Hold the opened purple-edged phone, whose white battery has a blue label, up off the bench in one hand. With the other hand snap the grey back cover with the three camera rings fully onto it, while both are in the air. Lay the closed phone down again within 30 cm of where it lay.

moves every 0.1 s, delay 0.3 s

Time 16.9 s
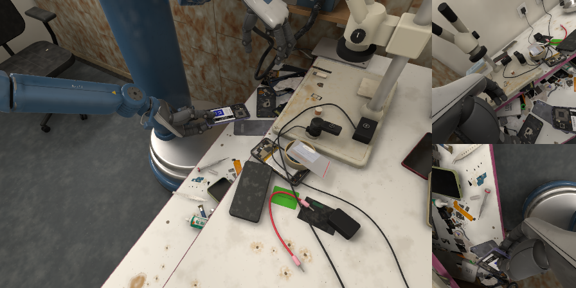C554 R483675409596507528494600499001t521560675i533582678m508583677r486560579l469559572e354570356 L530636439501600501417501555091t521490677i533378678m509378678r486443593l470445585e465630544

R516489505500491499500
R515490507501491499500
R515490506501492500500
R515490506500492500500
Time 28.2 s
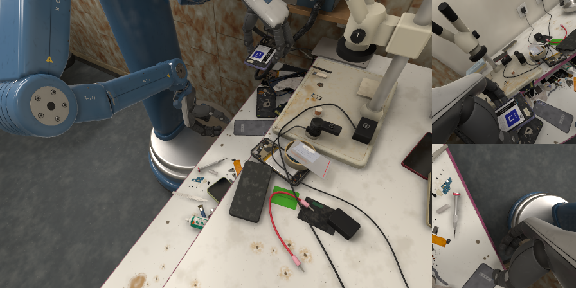C554 R490696415585552493448585505044t521534677i533599678m509600678r486557593l470555584e408585340 L530636439501600500416500555070t521480677i533388678m509389677r486440580l469440572e464630545

R502502502
R507505502
R520506502
R533506500
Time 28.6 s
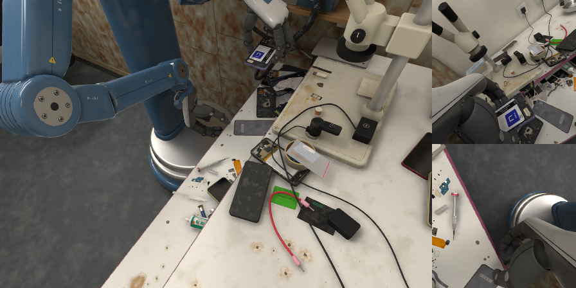C554 R490696415585553492447585505044t521534677i533599678m509600678r486557593l470555584e409585341 L530636439501600500416500555070t521480677i533388678m509389677r486440580l469440572e464630545

R540505499
R537504499499500501500
R524506500
R511508500
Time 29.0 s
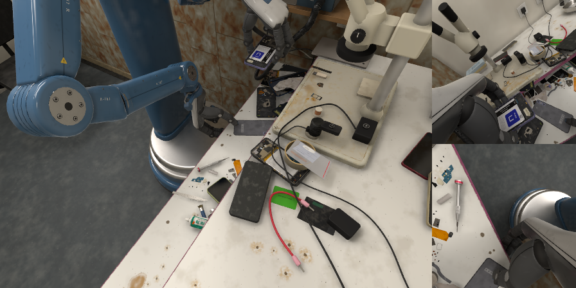C554 R500699415585552492448585505045t521534677i533600678m509600678r486557593l470555584e414588342 L530636439501600500416501555070t521480677i533388678m509389677r486440580l469440572e464630545

R502506500
R496504501
R488502502i501498500
R481500503
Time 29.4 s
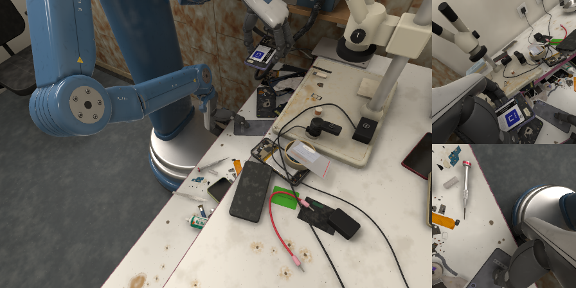C554 R508702414584553491447585505045t521534677i533601678m509600678r486557593l470555584e422590343 L530636439501600500417500555070t521480677i533388678m509389677r486440580l469440572e464630545

R476499503i501500500
R474499504i500501500
R474500504
R476499503t500502500
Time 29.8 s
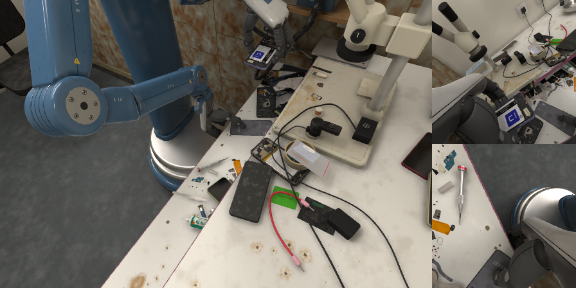C554 R503703415584553492447585505046t521532677i534599678m509600678r486557593l470555584e420590344 L530636439501600500416500555070t521480677i533388678m509389677r486440580l469440572e464630545

R482499503
R488499502
R494500502t500502500
hold
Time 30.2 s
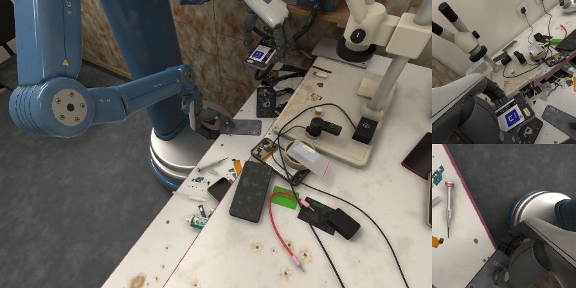C554 R493703416584553492447585505046t521533677i534600678m509600678r486557593l470555584e413590344 L529636439501600500417500555070t521480677i533388678m509389677r486440580l469440572e464630545

hold
hold
R500497501i500496500m500496500
R499494501i500493500m500493500
R499490501500500499500t500501500i500490500m500490500
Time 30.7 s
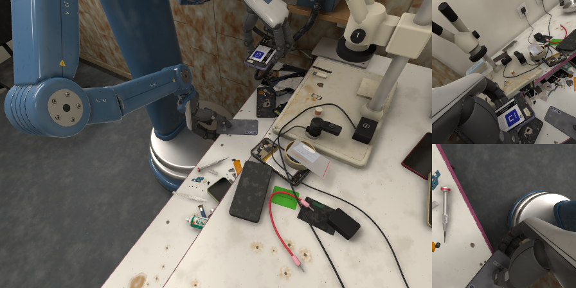C554 R491703417584553492447585505046t521532677i534600678m509600678r486557593l470555584e411590344 L530636439501600500417500555070t521480677i533388678m509389677r486440580l469440572e464630545

R499488501500500497500i500494500m500495500
R497491501500501492500i500494500m500494500
R493496502499501487500t500509498i499497499m500497498r500500499
R490500503498501483500t500503500i500498500m500499500r500500501
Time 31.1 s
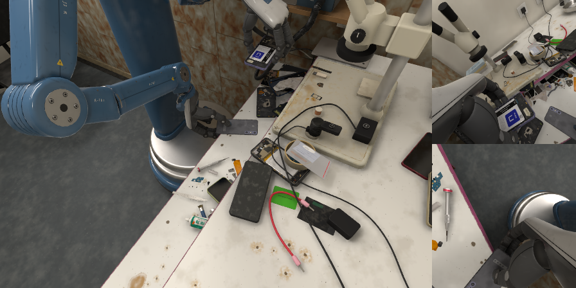C554 R491701417585553492448585505036t521534677i534591678m509591678r486557593l470555584e410589343 L530636439501600500417500555070t521480677i533388678m509389677r486440580l469440572e464630545

R490502503498500482500t500505500i500499500m500499500
R491502503499500481500t500503501r500500501
R491502502499501481500t500505500e479510513
R491503503499501481500t500506500
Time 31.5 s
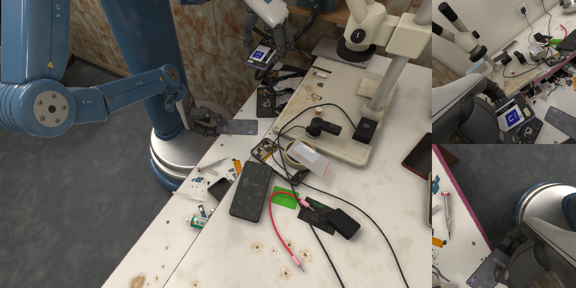C554 R489699417593536489464593504028t521539676i534588678m508588677r486557594l470555584e402590345 L530636440501600500417500555070t521480677i533388678m509389677r486440580l469440572e464630545

R492503504499500483500t501511497i499495498m500495498r500500498l501501499
R493502503499500487500t500501500i499500500m501500500r500500499l500500501
R495500502499500491500t500499500i500501500r500499500
Rm500503501r500500501l500500501
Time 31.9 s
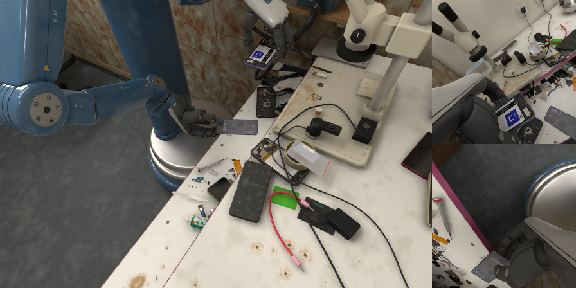C554 R486699417599511487489599501021t522544677i534587678m508587678r486557594l470555584e394594352 L530636439501600500417500555070t521480677i533388678m509389677r486440580l469440572e464630545

hold
hold
Rt500501500m500499500
Rt500504500i500496500m500496500
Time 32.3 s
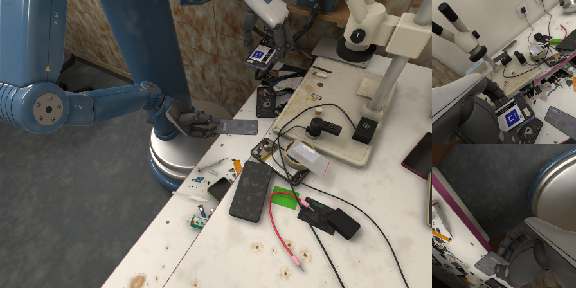C554 R485698418599500487500600500020t522546676i534587678m509587678r486557594l469555585e391597355 L530636439501600500417500555070t521480677i533388678m509389677r486440580l469440572e464630544

hold
Rt500504500m500495500
Rt499503500i500496500m500495500
Rt499503500m500495500
Rt500503500i500496500m500495500
Rt500503500i500496500m500495500
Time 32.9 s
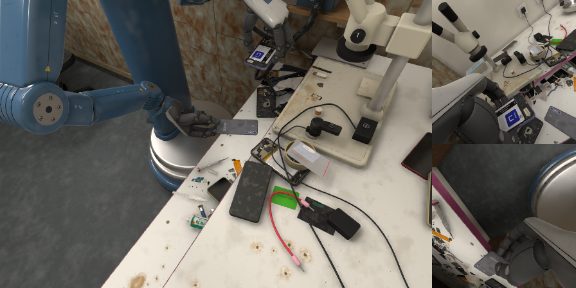C554 R485698418599501487499600500012t522549676i534583678m509583678r486557594l470556585e391597355 L530636439501600500417500555070t521480677i533388678m509389677r486440580l469440572e464630545

Rt500503500i500496500m500495500
Rt500504500i500496500
Rt500504500i500496500
Rt500502499i500499499
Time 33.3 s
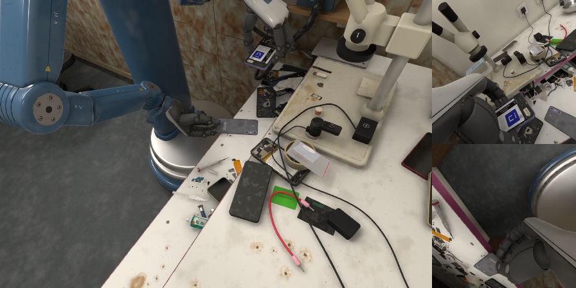C554 R485698418599501487499600500003t521553676i534579678m509577678r486557594l470556585e391597355 L530636439501600500417500555070t521480677i533388678m509389677r486440580l469440572e464630545

Rt501507497i499498498m500496497r500500497l501500497
Rt501513495i498496498m499493496r500500496l501501496
Ri498495498m499493496r500500496
Ri499494498r500500496l501501496
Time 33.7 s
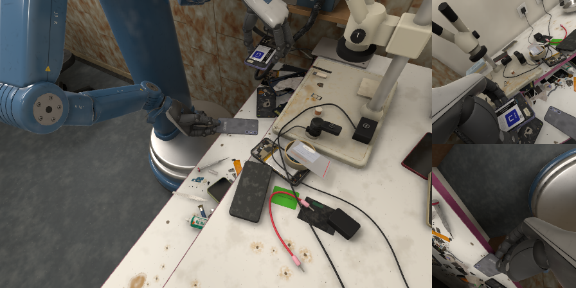C554 R485698418599501487499600500000t521555676i534575678m509574678r486557594l470556585e391597355 L530636439501600500417500555070t521480677i533388678m509389677r486440580l469440572e464630545

R499497501i499494498m500494497r500500496
R498493501r500501496l501501497
R498487501500499500500r500501496l500501497
R498481499500498501500
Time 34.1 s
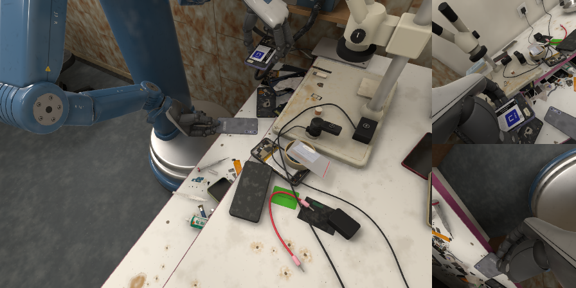C554 R485698418599501487499600500000t521556676i533575677m508573677r486557589l470557580e391597355 L530636439501600500417500555070t521480677i533388678m509389677r486440580l469440572e464630545

R501474497501495503500r499501496l500501497
R506469494502492505500
R511466490504490507500r499501497l500501497
R513466487506488509500e502452465
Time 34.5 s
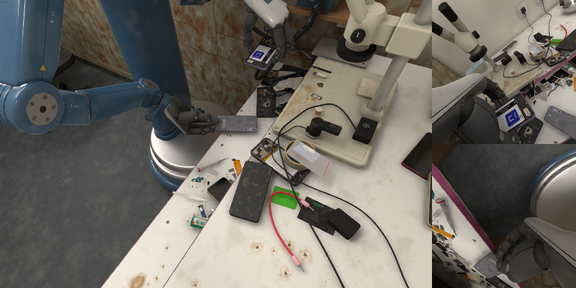C554 R484694418599501488499600500000t521556676i533575677m509573677r486558584l470558576e390594353 L530636439501600500417500555070t521480677i533388678m509389677r486440580l469440572e464630545

R512468486510488509500r500502498e501449468
R510472487513489508500e498450472
R506476488515491507500e493453478
R504479487517492506500e493457483
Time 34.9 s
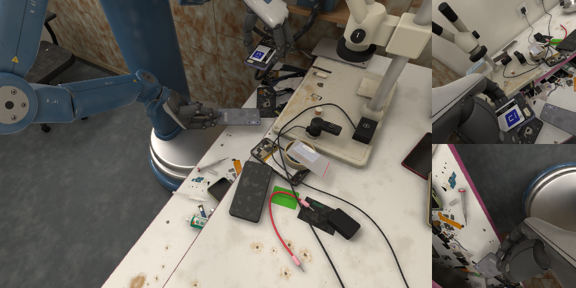C554 R487682415599512502488599505000t521556676i533575677m509573677r486559581l469559573e388579341 L530636439501600500416501555070t521480677i533388678m509389677r486440580l469440572e464630545

R503481487518494506500e493461486
R502484488518495507500
R501485489518496507500
R500486489518496507500 Lm500516497r500499499
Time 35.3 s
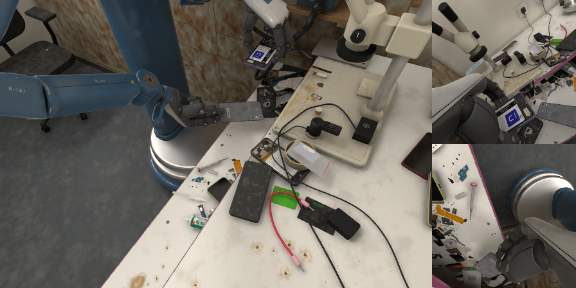C554 R489672410596520518476594524000t521556676i533575677m509573677r486560580l469559573e386560332 L530636439501600500417501555070t521480677i533388678m509389677r486440580l469440572e464630545

R499488490518497507500
R500489489518497507500
R499490490519497507500
R499490490519498508500
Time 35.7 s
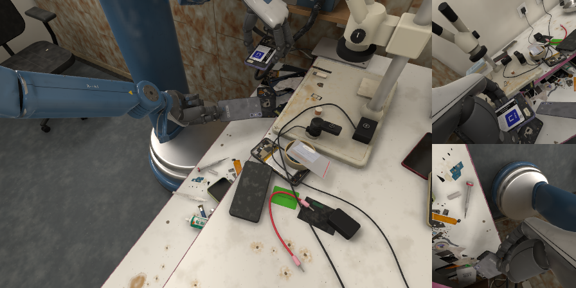C554 R489666406593523528466582546000t521556676i533575677m509573677r486560580l469559573e385547327 L530636439501600500417501555070t521480677i533388678m509389678r486440579l469440572e464630545

R499491491518498508500
R499491492517498508500
R498492492518499509500
R498493492518499509500
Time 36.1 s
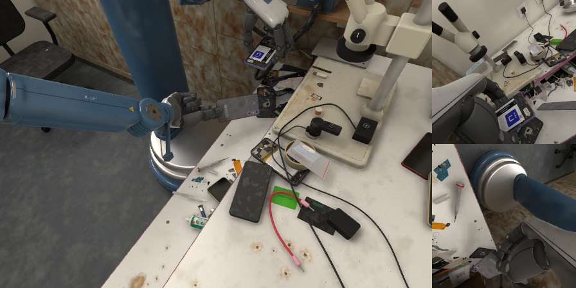C554 R488662402590523537457563565000t521556676i533575677m509573677r486560580l469559573e387541325 L530636439501600500417501555070t521480677i533388678m509389678r486439579l469440572e464630545

R498493492518499508500
R498493492518499508500
R497493492518499509500e515506498
R498493492517499510500e517507498
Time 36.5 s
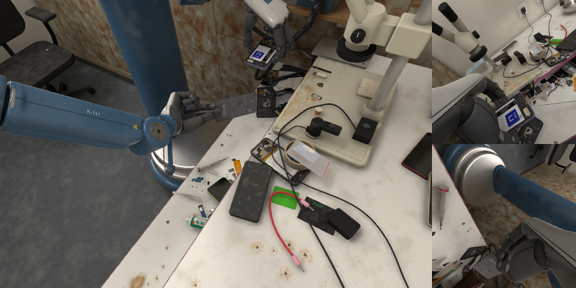C554 R487659399586523545450539577000t521556676i533575677m509573677r486560580l469559573e389541325 L530636439501600500417501555070t521480677i533388678m509389678r486439579l469440572e464630545

R499493493517500510500e517509499
R499494493517500510500
R498494494517499510500
R498494494517499511500
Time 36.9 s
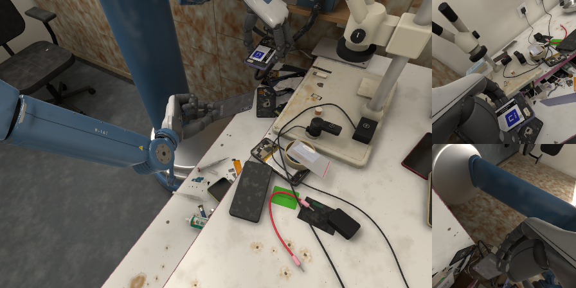C554 R485656396583521552445512583000t521556676i533575677m509573677r486560580l469559573e394543324 L530636439501600500416501555070t521480677i533388678m509389678r486439579l469440572e464630545

R498494494517499511500e510516503
R498494494516500511500e508518504
R498494494516500511500
R498493494516500511500
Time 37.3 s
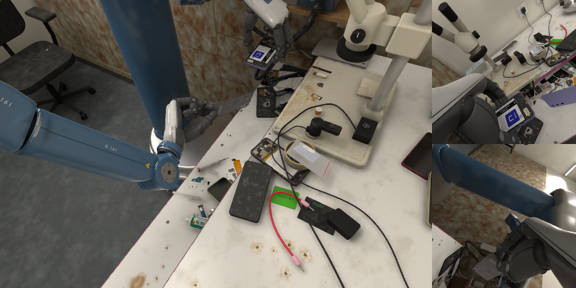C554 R484653393579520558445483582000t521556676i533575677m509573677r486560580l469559573e400547323 L530636439501600500416501555070t521480677i533388678m509389678r486439579l469440572e464630545

R499494495517499511500
R499494496516499511500
R500493496516499512500
R500493496516499513500
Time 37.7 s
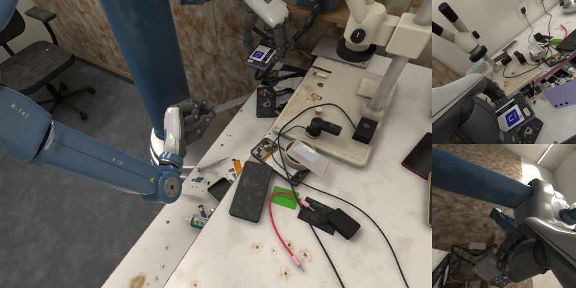C554 R483650390576518563449456574000t521556676i533575677m509573677r486560580l469559573e403552324 L530636439501600500416501555070t521480677i533388678m509389678r486439579l469440572e464630545

R500493496515499513500
R500493496515499512500
R501492496515498512500e503515506
R502492497515498513500e503513505
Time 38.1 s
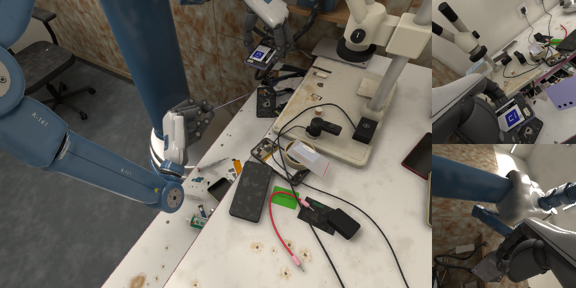C554 R482647388572514568457432560000t521556676i533575677m509573677r486560580l469559573e408557325 L530636439501600500417500555070t521480677i533388678m509389678r486439579l469440572e464630545

R503491498515498513500
R504490498515498514500
R505489499515498514500e498510505
R507487499514497514500e497509504
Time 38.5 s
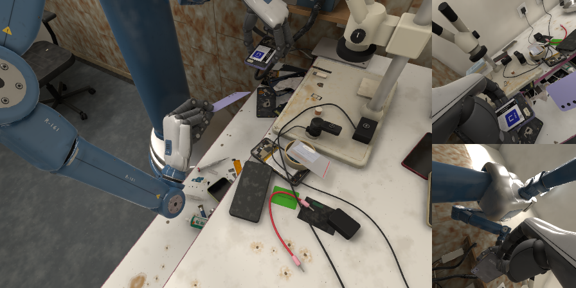C554 R482644386568511573469415542000t521556676i533575677m509573677r486560580l469559573e409561327 L530636439501600500417500555070t521480677i533388678m509389678r486439579l469440572e464630545

R510485501514497513500
R515481502513496513500
R519479505512495511500
R520479505510496509500
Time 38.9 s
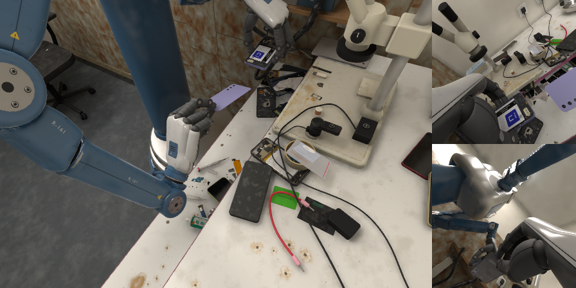C554 R484640385563507578485403521000t521556676i533575677m509573677r486560580l469559573e410564328 L530636439501600500417500555070t521480677i533388678m509389678r486439579l469440572e464630545

R516484505508497506500
R510489504505498504500
R504495503
hold
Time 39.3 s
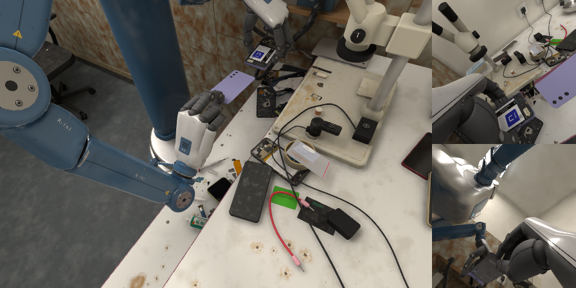C554 R491632385556503583500400503000t521556676i533575677m509573677r486560580l469559573e412564328 L530636439501600500417500555070t521480677i533388678m509389678r486439579l469440572e464630545

R500499501500501500500
hold
R500499502
R502501506501500498500
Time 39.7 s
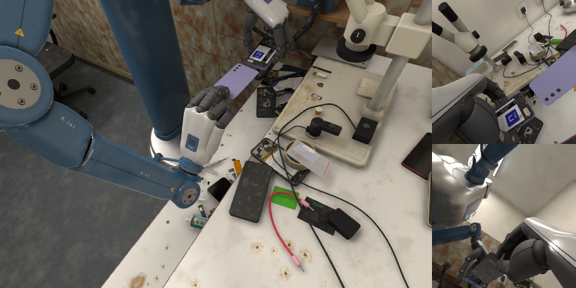C554 R494629386554501584503400499000t521556676i533575677m509573677r486560580l469559573e413563327 L530636439501600500417500555070t521480677i533388678m509389678r486439579l469440572e464630545

R505505510503500495500
R511510517505500492500e526526513
R516513524505499490500
R520510531504499492500
